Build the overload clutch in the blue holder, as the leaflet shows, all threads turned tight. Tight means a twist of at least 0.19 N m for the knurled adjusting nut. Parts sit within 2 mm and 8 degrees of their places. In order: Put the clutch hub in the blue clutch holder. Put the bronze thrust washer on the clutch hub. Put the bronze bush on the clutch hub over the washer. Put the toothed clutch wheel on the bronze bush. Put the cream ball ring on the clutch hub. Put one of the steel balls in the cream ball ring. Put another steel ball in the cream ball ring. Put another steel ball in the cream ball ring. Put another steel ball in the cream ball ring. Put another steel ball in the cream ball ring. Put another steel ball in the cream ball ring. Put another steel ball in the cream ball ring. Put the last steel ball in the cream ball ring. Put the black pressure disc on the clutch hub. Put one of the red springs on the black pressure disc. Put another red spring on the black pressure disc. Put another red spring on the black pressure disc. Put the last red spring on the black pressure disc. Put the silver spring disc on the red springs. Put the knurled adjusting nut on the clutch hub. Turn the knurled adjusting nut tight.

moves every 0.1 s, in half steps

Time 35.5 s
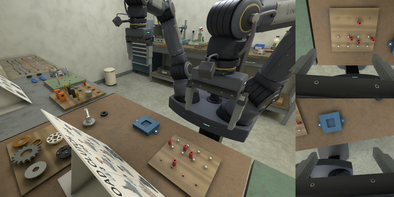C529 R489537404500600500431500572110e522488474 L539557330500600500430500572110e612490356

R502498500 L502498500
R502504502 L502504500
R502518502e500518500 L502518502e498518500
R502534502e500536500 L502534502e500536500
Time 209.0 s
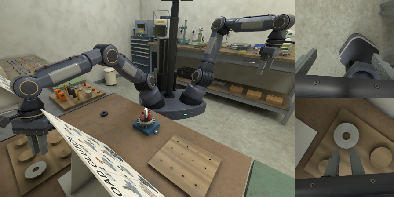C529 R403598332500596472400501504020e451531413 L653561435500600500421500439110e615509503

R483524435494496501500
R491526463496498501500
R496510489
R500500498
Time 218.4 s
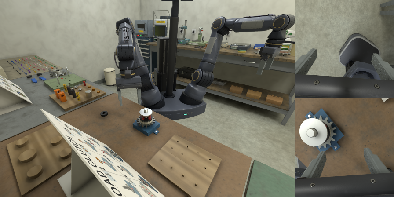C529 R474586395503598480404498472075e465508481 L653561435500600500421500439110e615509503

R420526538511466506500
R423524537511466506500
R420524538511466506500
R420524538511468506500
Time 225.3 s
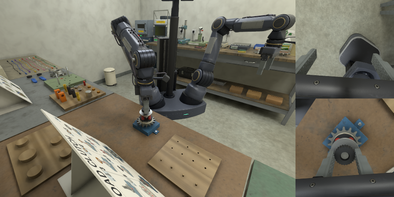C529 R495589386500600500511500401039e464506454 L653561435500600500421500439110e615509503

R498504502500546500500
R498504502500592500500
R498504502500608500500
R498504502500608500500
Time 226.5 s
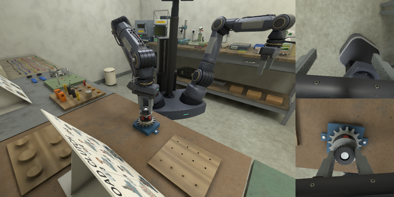C529 R495589386500600500417500557039e464506454 L653561435500600500421500439110e615509503

R500502502500608500500
R500502502500610500500
R500502502500608500500
R500502502500610500500
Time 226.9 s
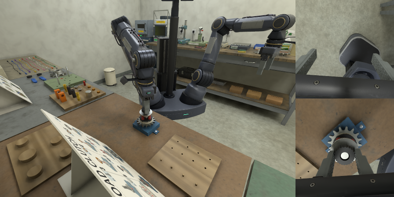C529 R495589386500600500486500599039e464506454 L653561435500600500421500439110e615509503

R500502502500608500500
R500502502500608500500
R500502502500610500500
R500502502500602500500
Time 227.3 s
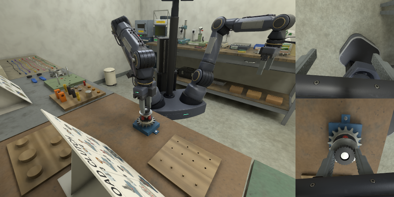C529 R495589386500600500562500578039e465506454 L653561435500600500421500439110e615509503

R500502502500562500500
R500502500500522500500
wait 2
R498502502500500500513
hold
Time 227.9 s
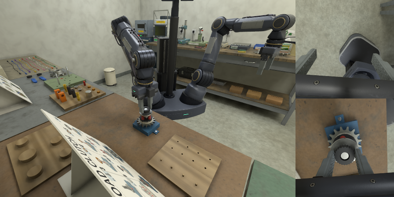C529 R495589386500600500575500566039e465506454 L653561435500600500421500439110e615509503

hold
hold
hold
hold
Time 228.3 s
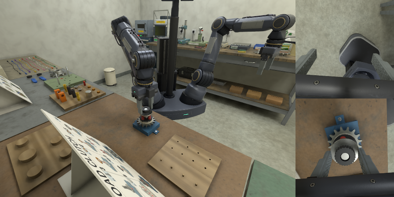C529 R495589386500600500575500566052e465506454 L653561435500600500421500439110e615509503

R500498500500494500500
R500498500500458500500
R500498502500418500500
R500500502500398500500
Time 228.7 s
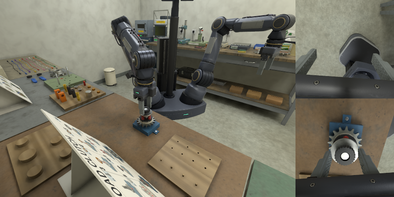C529 R495589386500600500542500591052e465506454 L653561435500600500421500439110e615509503

R500500502500396500500
R500498500500398500500
R500498500500396500500
R500500502500396500500
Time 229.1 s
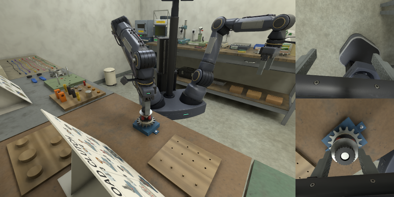C529 R495589386499600500466500594052e465506454 L653561435500600500421500439110e615509503

R500500502500398500500
R500498502500396500500
R500498502500396500500
R498498502500398500500
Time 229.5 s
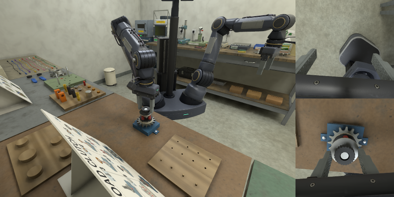C529 R495589386499600499409500542052e464506454 L653561435500600500421500439110e615509503

R498500500500398500500
R500500500500398500500
R500500502500398500500
R500498502500396500500
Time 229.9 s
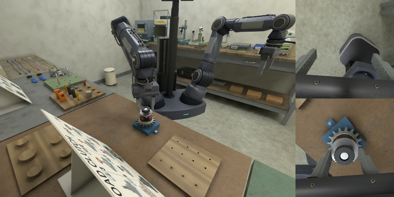C529 R495589386500600499406500466052e464506455 L653561435500600500421500439110e615509503

R500498502500396500500
R500498502500398500500
R500500502500396500500
R500500502500398500500
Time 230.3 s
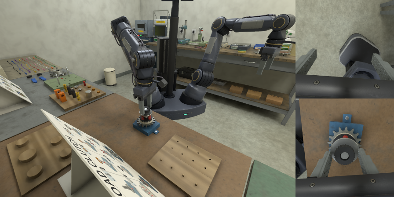C529 R495589386501600500458500409052e464506455 L653561435500600500421500439110e615509503

R500500502500398500500
R498498502500398500500
R498498500500396500500
R500498500500398500500
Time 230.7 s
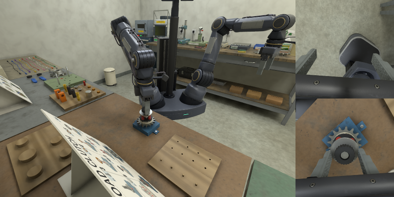C529 R495589386501600500525500403052e464506454 L653561435500600500421500439110e615509503

R500500502500396500500
R500500502498398500500
R500500502498398500500
R500498502500398500500
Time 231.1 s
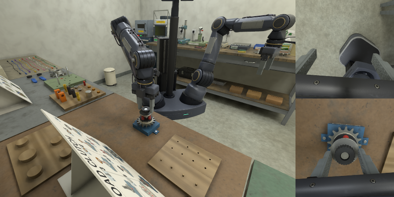C529 R495589386500600500586500449052e464506454 L653561435500600500421500439110e615509503

R498498502500402500500
R498498500500440500500
R500500502500478500500
R500500502
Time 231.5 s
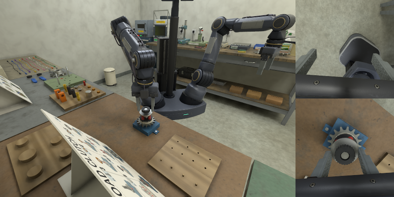C529 R495589386500600501600500493052e464506454 L653561435500600500421500439110e615509503

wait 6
R500498502500500500476
hold
hold
R498500502
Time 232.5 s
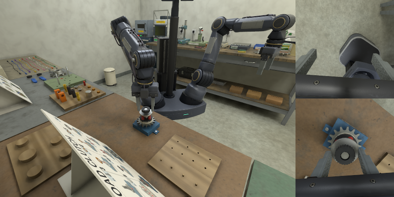C529 R495589386500600501600500493048e464506454 L653561435500600500421500439110e615509503

hold
hold
hold
hold
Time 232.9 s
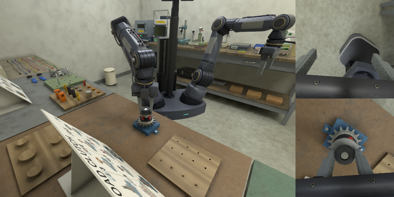C529 R495589386500600501600500493038e464506454 L653561435500600500421500439110e615509503

R498500502500524500500
R498500502500566500500
R498500502500594500500
R498500502500600500500
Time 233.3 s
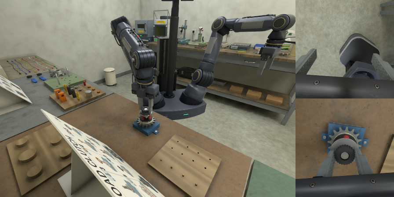C529 R495589386501600501583500445038e464506454 L653561435500600500421500439110e615509503

R498500502500602502500
R498500502500606502500
R498500502500606500500
R498500502500604500500
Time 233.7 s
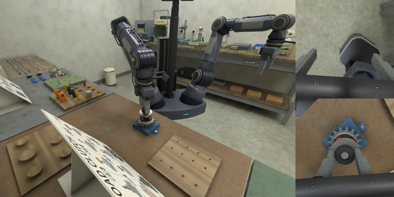C529 R495589386501600500528500404038e464506454 L653561435500600500421500439110e615509503

R498500502500602500500
R497500503500604500500
R497500503500604500500
R498500502500600500500
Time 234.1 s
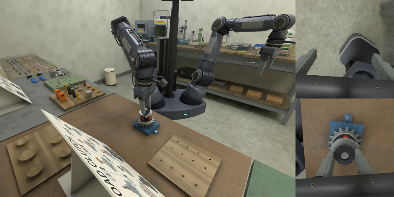C529 R495589386501600500444500417038e464506455 L653561435500600500421500439110e615509503

R498500502500602502500
R498500502502604500500
R497500503500602500500
R497500503500604502500
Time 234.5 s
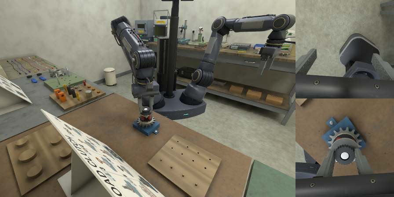C529 R495589386500600499402500481038e464506455 L653561435500600500421500439110e615509503

R497500503500604500500
R497500503500602500500
R497500503502602500500
R497500503502602500500
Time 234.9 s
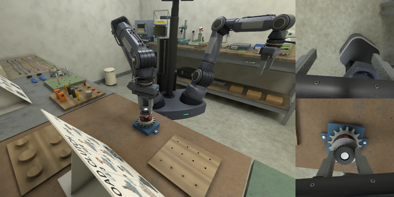C529 R495589386500600500417500555038e464506455 L653561435500600500421500439110e615509503

R497500503500602500500
R497500503500604500500
R497500503502602500500
R497500503502604500500
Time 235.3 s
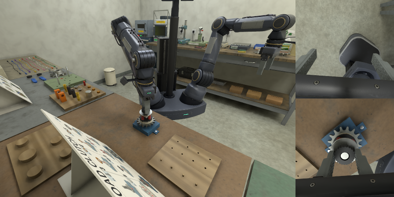C529 R495589386500600500471500596038e464506454 L653561435500600500421500439110e615509503

R497500503500604500500
R497500503500602500500
R498500502502604500500
R498500502502604500500
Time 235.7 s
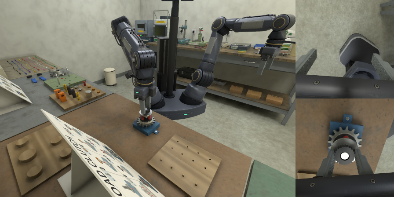C529 R495589386500600500555500583038e464506454 L653561435500600500421500439110e615509503

R497500503500580500500
R497500503500540500500
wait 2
R498500502500500500513
hold
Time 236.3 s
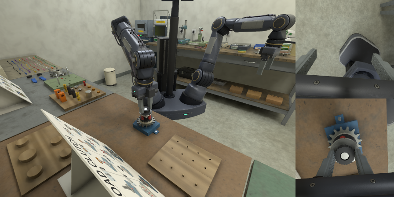C529 R495589386500600500576500565038e464506455 L653561435500600500421500439110e615509503

hold
hold
hold
hold
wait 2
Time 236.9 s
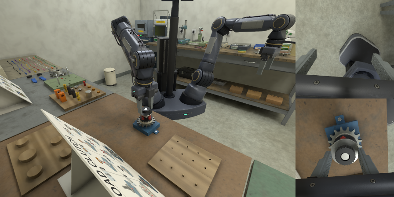C529 R494589386500600500576500565051e464506455 L653561435500600500421500439110e615509503

R500500502500492500500
R500498502500456500500
R500498502500416500500
R500500502500400500500
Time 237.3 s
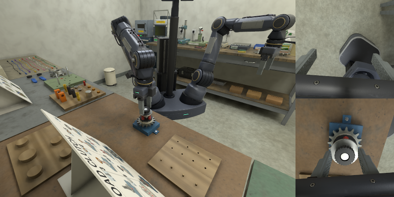C529 R495589387500600500542500591051e464506455 L653561435500600500421500439110e615509503

R500500500500398500500
R500498500500398500500
R500498502500396500500
R500500502500396500500
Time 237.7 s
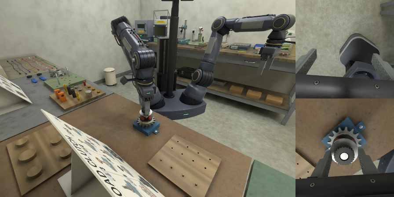C529 R495589387500600500466500594051e464506454 L653561435500600500421500439110e615509503

R500500502500396500500
R500500502500396500500
R500498502500396500500
R500498500500396500500
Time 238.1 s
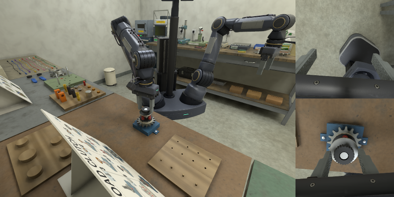C529 R495589387500600500409500542051e464506455 L653561435500600500421500439110e615509503

R498500500500398500500
R498500502500398500500
R500498502500396500500
R500498502500396500500
